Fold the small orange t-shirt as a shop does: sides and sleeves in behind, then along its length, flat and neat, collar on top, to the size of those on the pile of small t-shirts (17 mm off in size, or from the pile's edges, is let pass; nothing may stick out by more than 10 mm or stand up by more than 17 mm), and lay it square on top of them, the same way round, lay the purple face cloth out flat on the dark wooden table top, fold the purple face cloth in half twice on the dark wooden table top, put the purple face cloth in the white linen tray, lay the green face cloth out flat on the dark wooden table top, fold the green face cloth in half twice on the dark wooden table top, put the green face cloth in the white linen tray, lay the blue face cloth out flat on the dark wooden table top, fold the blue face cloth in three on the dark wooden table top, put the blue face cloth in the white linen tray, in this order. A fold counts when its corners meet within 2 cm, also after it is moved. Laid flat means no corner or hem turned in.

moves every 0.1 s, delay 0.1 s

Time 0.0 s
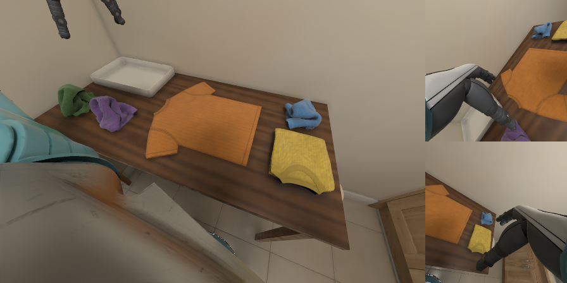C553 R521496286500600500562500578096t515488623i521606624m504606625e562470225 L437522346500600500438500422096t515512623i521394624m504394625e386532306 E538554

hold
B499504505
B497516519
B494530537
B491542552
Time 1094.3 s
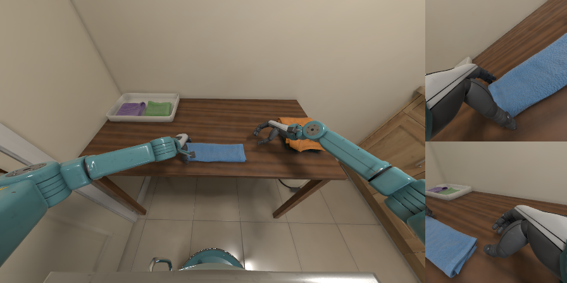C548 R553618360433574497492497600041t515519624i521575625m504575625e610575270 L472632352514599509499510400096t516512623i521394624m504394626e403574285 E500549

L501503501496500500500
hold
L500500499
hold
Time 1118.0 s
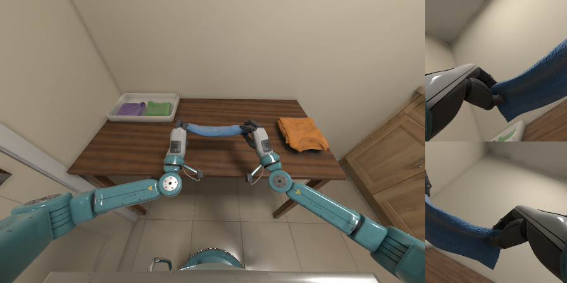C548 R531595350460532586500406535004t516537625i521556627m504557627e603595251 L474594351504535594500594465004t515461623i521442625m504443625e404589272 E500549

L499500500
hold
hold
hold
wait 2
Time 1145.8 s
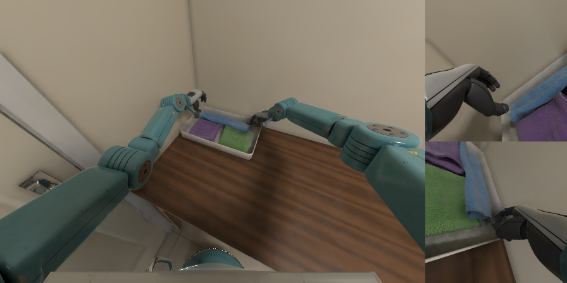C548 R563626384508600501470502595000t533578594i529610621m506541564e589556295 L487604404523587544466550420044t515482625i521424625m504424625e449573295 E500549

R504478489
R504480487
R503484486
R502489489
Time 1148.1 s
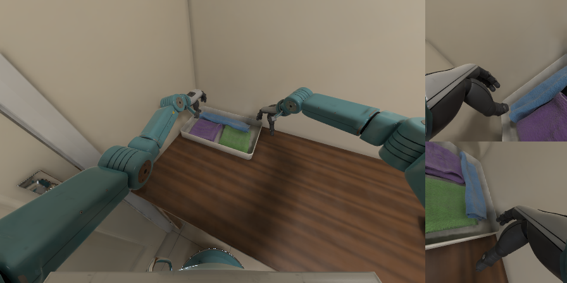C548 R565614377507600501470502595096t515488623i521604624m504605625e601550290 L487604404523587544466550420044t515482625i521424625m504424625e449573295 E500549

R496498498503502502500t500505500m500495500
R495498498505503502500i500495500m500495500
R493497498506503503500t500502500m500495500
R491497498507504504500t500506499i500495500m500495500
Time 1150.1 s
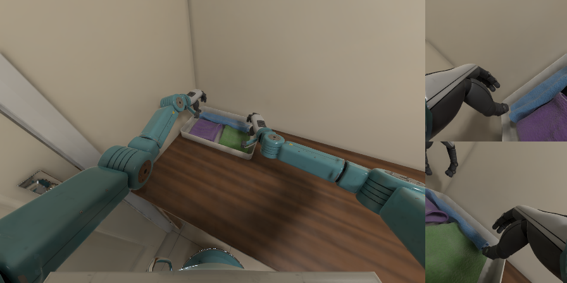C548 R545617376490578562511439579042t515517625i521574625m504574625e598580277 L487604404523587544466550420044t515482625i521424625m504424625e449573295 E500549

R500508499506503503500m500499500
R500506500505503502500t500508499i500495500m500498500
R500504500503502501500t500501500i500499500m500499500
Rt500508498i500495499m500498499
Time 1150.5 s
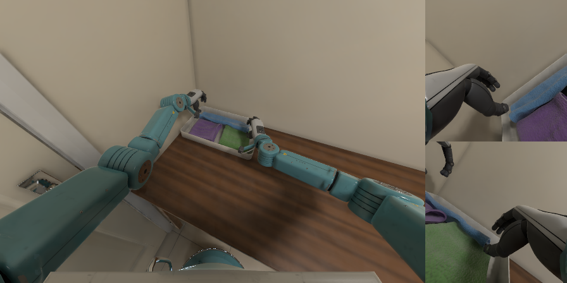C548 R545619376490573568517434573034t515522624i521571625m504572625e596584275 L487604404523587544466550420044t515482625i521424625m504424625e449573295 E500549

R501501500501500500500t500499500i500502500m500501500
hold
hold
hold
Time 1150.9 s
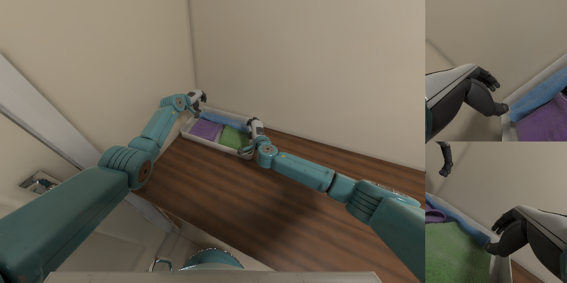C548 R545620376490572569518433572035t515522624i521572625m504572625e596585275 L487604404523587544466550420044t515482625i521424625m504424625e449573295 E500549

R500502501
R500505502e498499503
R500507503
R501506504
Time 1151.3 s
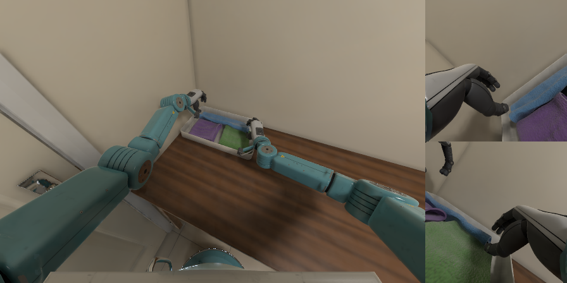C548 R545621377490572569517433572036t515522624i521572625m504572625e595584275 L487604404523587544466550420044t515482625i521424625m504424625e449573295 E500549

R502505504
R502503505
R501502504
R501501503
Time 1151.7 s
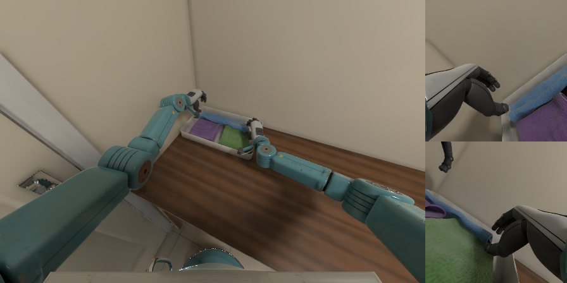C548 R546623379490572569517433572036t515522624i521572625m504572625e594585276 L487604404523587544466550420044t515482625i521424625m504424625e449573295 E500549

R501500502
hold
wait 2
R502500500
R503500501
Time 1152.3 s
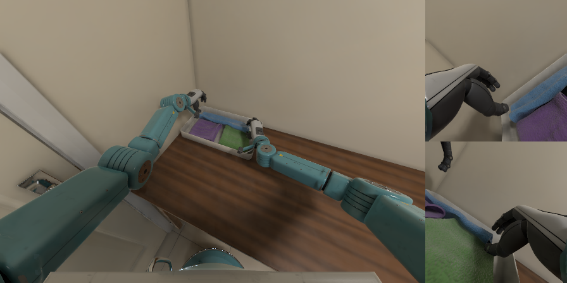C548 R546623379490572569517433572036t515521624i521572625m504572625e594585276 L487604404523587544466550420044t515482625i521424625m504424625e449573295 E500549

R503500502
R503500502
R502500503
R502499503
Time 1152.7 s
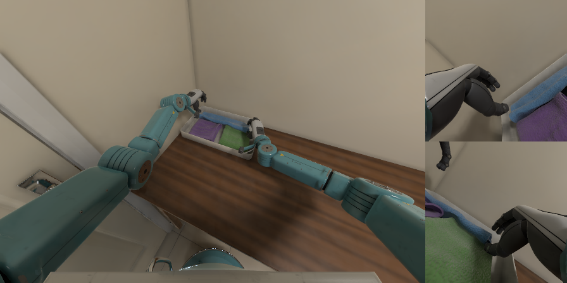C548 R548623380490572569517433572036t515521624i521572625m504572625e594584276 L487604404523587544466550420044t515482625i521424625m504424625e449573295 E500549

R501499503
R501499503
hold
hold
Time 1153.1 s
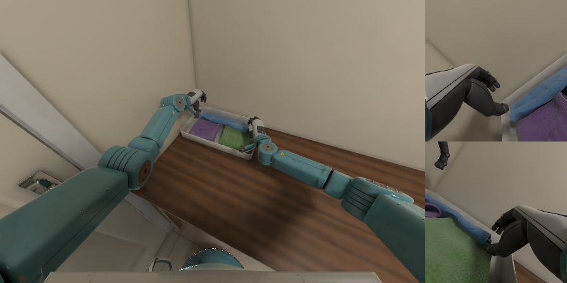C548 R548623381490572569517433572036t515521624i521572625m504572625e594584277 L487604404523587544466550420044t515482625i521424625m504424625e449573295 E500549

hold
R500498500
R501496500
R501495500
R501496500
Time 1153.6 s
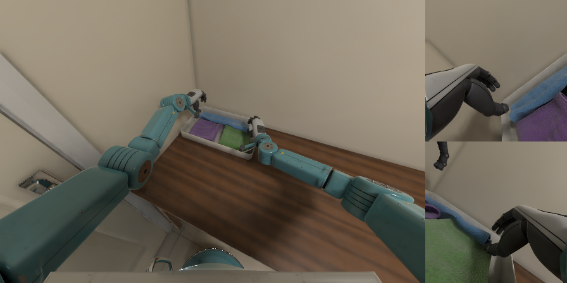C548 R548622381490572569517433572036t515521624i521572625m504572625e594584277 L487604404523587544466550420044t515482625i521424625m504424625e449573295 E500549

R500496501
R500495501
R500496501
R501497501
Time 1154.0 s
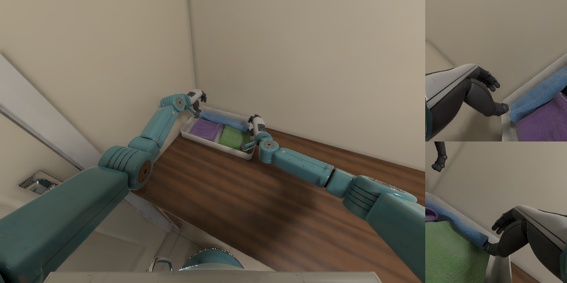C548 R548620381490572569518433572036t515521624i521572625m504572625e595583277 L487604404523587544466550420044t515482625i521424625m504424625e449573295 E500549

hold
hold
hold
R500501501
R500502503
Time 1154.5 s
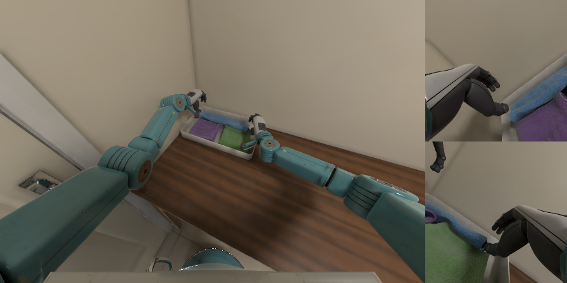C548 R549619382490572569517433572036t515521624i521572625m504572625e595583277 L487604404523587544466550420044t515482625i521424625m504424625e449573295 E500549

R500502504
R500502504
R500502503
R500501502
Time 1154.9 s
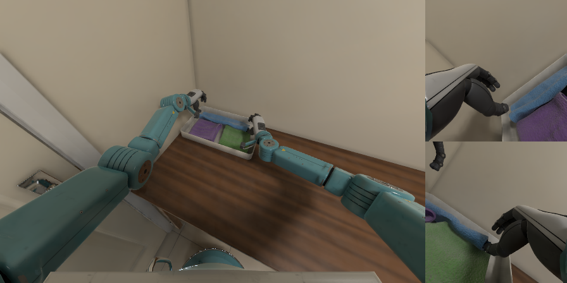C548 R549620383490572569518433572036t515521624i521572625m504572625e594583278 L487604404523587544466550420044t515482625i521424625m504424625e449573295 E500549

hold
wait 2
R500501500t500501500i500499500
R500502499t500506500i500497500m500498500
R500503498t500504500i500495500m500495500
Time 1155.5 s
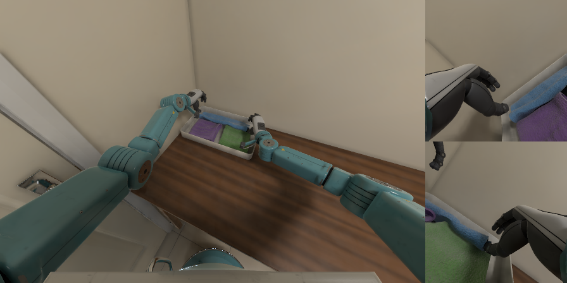C548 R549620384490572569517433572035t515522624i521572625m504572625e593583278 L487604404523587544466550420044t515482625i521424625m504424625e449573295 E500549

R500502497t500504500
R499502497t500503500i500495500m500495500
R499502498t500501500i500499500m499500500
R499502498t500506499i500496499m500498500
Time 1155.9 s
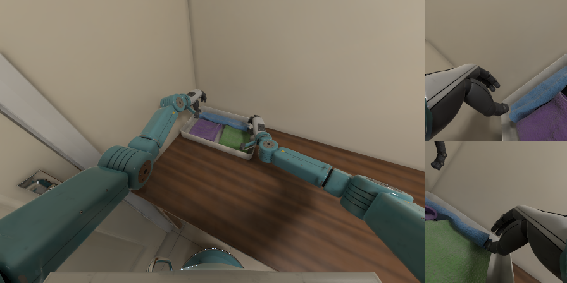C548 R548621382490572569517433572024t515527624i521566625m504567625e593584277 L487604404523587544466550420044t515482625i521424625m504424625e449573295 E500549

R500502498t500503500i500496500m500496500
R500502498t500503500
R500502498t500502500i500497500m500495500
R499502498t500503500i500496500m500495500
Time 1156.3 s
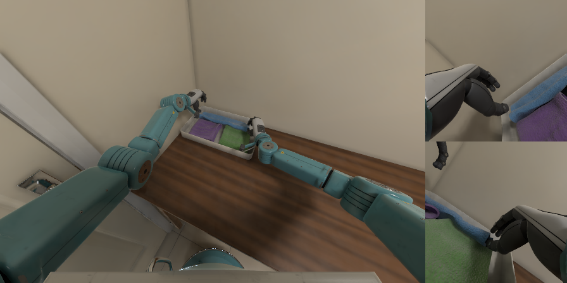C548 R548622382490572569517433572017t516531624i521562625m504563625e593584277 L487604404523587544466550420044t515482625i521424625m504424625e449573295 E500549

R499502498i500496500m500495500
Rt500503500i500496500
R500500499t499503500m500498500
Ri500496500m500496500
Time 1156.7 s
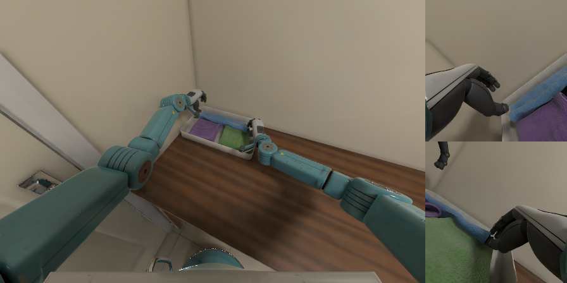C548 R548623381490572569517433572009t516534624i521557625m504558625e593585276 L487604404523587544466550420044t515482625i521424625m504424625e449573295 E500549

Rt500503500i500496500m500495500
Rt500503500i500495500m500495500
Rt500503500i500495500m500495500
Rt500504500i500494499m500495500
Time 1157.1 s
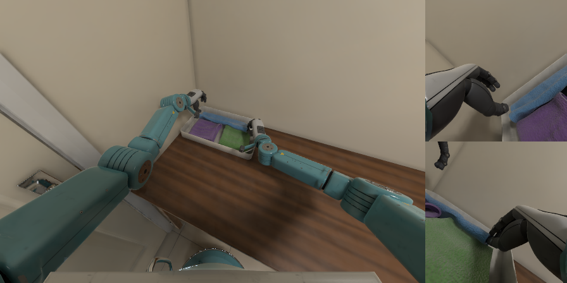C548 R548623381490572569517433572001t515537624i521554626m504552625e593585276 L487604404523587544466550420044t515482625i521424625m504424625e449573295 E500549

Rt500505500i500493498m500495500
Rt500506500
Rt500504500i500496499m500499500
Rt501509497i499493498m500497499
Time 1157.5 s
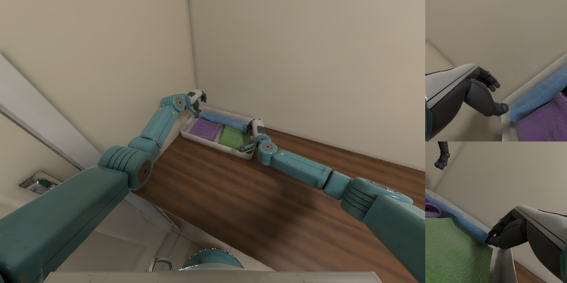C548 R548623381490572569517433572000t515537625i522552626m504547626e594585276 L487604404523587544466550420044t515482625i521424625m504424625e449573295 E500549

Rt502516494i498488495m501495497
Rt502520493i498486495m501494497
hold
Rt503518493
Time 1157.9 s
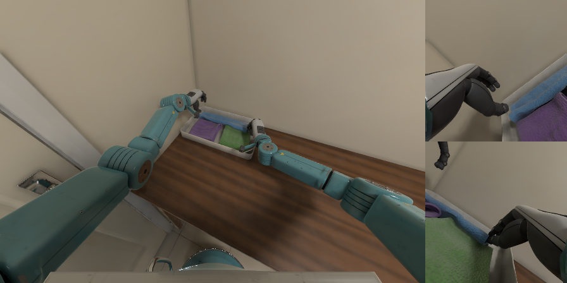C548 R548623381490572569517433572000t514540625i522551626m505544624e594585276 L487604404523587544466550420044t515482625i521424625m504424625e449573295 E500549

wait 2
R500501499
R499501497
R498501496e502498500
R498500495
R497500495
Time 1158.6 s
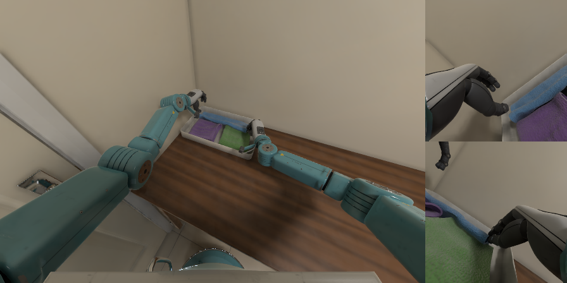C548 R548623380490572569517433572000t514540625i522551626m505544624e594584276 L487604404523587544466550420044t515482625i521424625m504424625e449573295 E500549

R497501494
R497501493
R497500493
R497500494
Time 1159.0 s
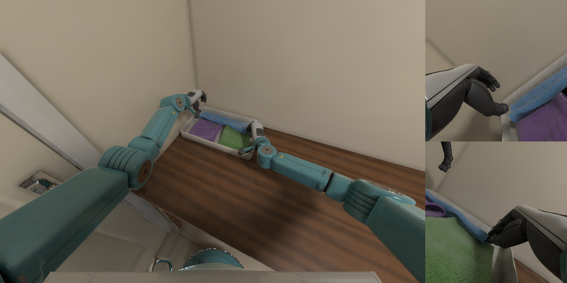C548 R547623377490572569518433572000t514540625i522551626m505544624e595585275 L487604404523587544466550420044t515482625i521424625m504424625e449573295 E500549

R497500495
R498500496
R498500497
hold
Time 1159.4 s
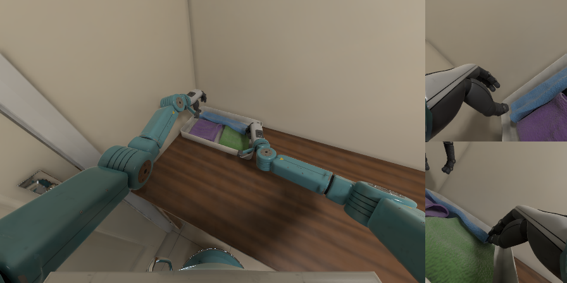C548 R545623375490572569517433572000t514540625i522551626m505544624e595586274 L487604404523587544466550420044t515482625i521424625m504424625e449573295 E500549

hold
hold
R500502499
R499503498
R499503498
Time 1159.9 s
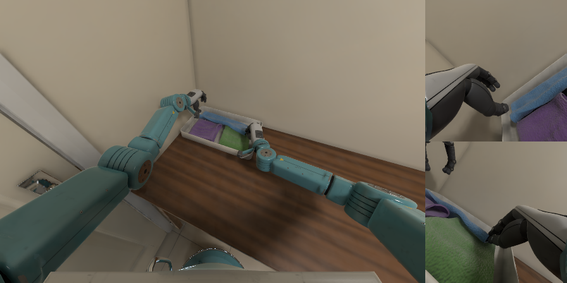C548 R545624375490572569517433572000t514540625i522551626m505544624e595586274 L487604404523587544466550420044t515482625i521424625m504424625e449573295 E500549

R499502499
R499502499
R499502499t502517494
R500500500t502512495i499492496m500501499
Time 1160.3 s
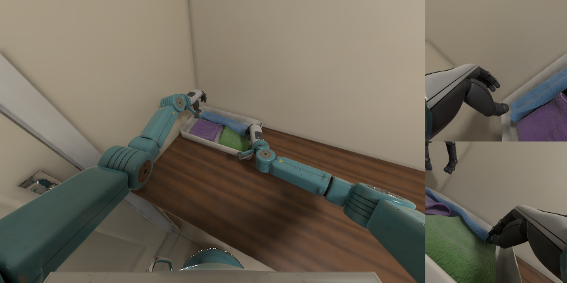C548 R545625374490572569518433572000t514540625i522551626m505544624e595587274 L487604404523587544466550420044t515482625i521424625m504424625e449573295 E500549

R500498502t501506498i499497498m500505500
Rt501496500i499509501m499513502
R500498502t501499500i499502499m500508501
R501498502t501492500i499507499m500511501
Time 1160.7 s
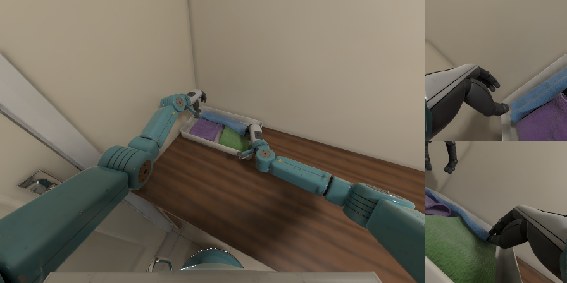C548 R545624375490572569517433572000t514539624i521556626m504553625e595586274 L487604404523587544466550420044t515482625i521424625m504424625e449573295 E500549

R501498503t501496500i500502499m500503500
R501498502t501492500i500508499m500507500
R500498501t500497500i500503500m500503500
R501498499t500493500i500507500m500508500
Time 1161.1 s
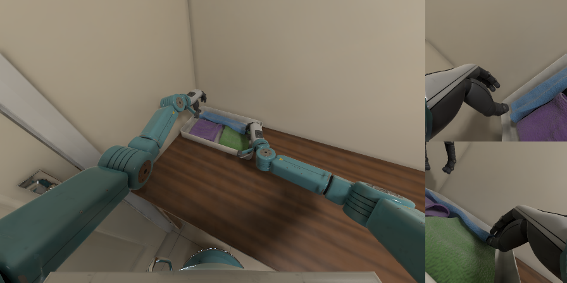C548 R545624376490572569517433572013t515533624i521561624m504560625e595586274 L487604404523587544466550420044t515482625i521424625m504424625e449573295 E500549

R502498498t500497500i500502501m500503500
R504497496t500492500i500507500m500508500
R505497495t500497500i500502500m500503500
R506496494t500493500i500507500m500507500
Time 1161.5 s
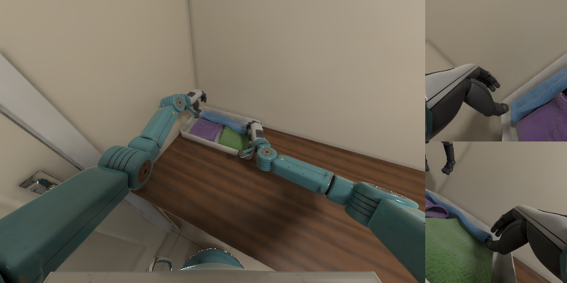C548 R546622374490572569518433572026t515527624i521567625m504567625e597585273 L487604404523587544466550420044t515482625i521424625m504424625e449573295 E500549

R506494495t500498500i500503500m500502500
R506490497t500493500i500507500m500507500
R507486498t500497500i500502500m500502500e510491501
R507482499t500493500i500506500m500507500e511488502
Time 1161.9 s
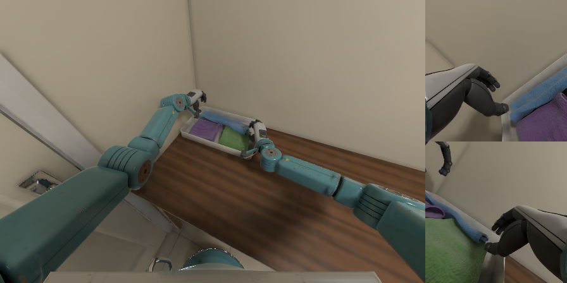C548 R548620373490572569517433572034t515522624i521572625m504572625e599584272 L487604404523587544466550420044t515482625i521424625m504424625e449573295 E500549

R507481500i500505500
R504486500m500504500
hold
R500499500
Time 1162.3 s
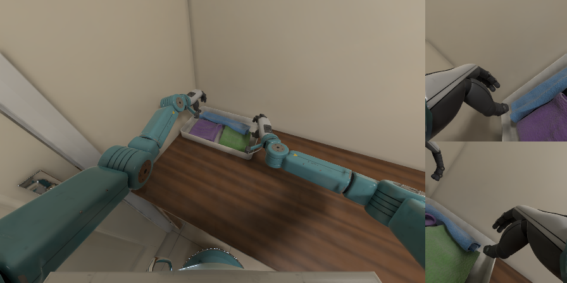C548 R551613372490572569517433572047t515516624i521578625m504578625e603580272 L487605404523587544466550420044t515482625i521424625m504424625e449573295 E500549

hold
hold
R503497499498498500500t500495500i500505500m500505500
R506493497495496500500t500489500i500511500m500510500
R511490494492493500500t500488500i500511500m500511500
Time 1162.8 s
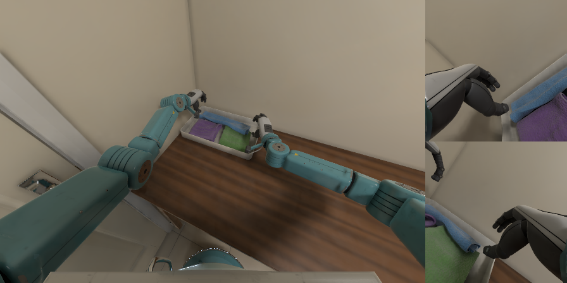C548 R551613372490573568517434573050t515515624i521579625m504580625e604580272 L487605404523587544466550420044t515482625i521424625m504424625e449573295 E500549

R514489492489491499500
R517490492489490499500
R518492493489490499500
R519496493488490499500
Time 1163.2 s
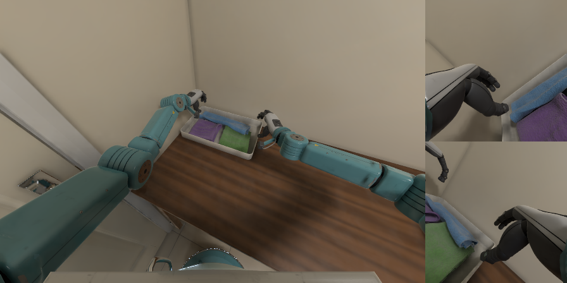C548 R557609368482582554506446584072t515503624i521590625m504590625e615567270 L488604404523587544466550420044t515482625i521424625m504424625e449573295 E500549

R520498493488490499500
R522501494489490498500
R524504495490490497500
R525507495489489497500
